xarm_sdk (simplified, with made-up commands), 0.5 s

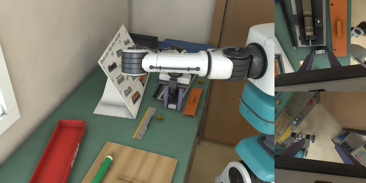R 290 -331 321, 0 0 -100, 0 -100 0, 128. L 334 303 14, 0 0 -100, -58 -82 0, 50. Base. Camera -620 752 782, 80 -24 -55, -28 -96 1
right.set_servo_cartesian([290.2, -331.3, 320.9, -180.0, 0.0, -0.1])
right.set_gripper_position(850)
left.set_servo_cartesian([334.3, 303.4, 14.1, 180.0, 0.2, -35.3])
left.set_gripper_position(334)
base.move(0.0, 0.0, 0.0)

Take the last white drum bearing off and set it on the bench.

left.set_servo_cartesian([342.8, 297.5, 71.8, 180.0, 0.1, -35.8])
base.move(-0.1, 0.0, 0.0)
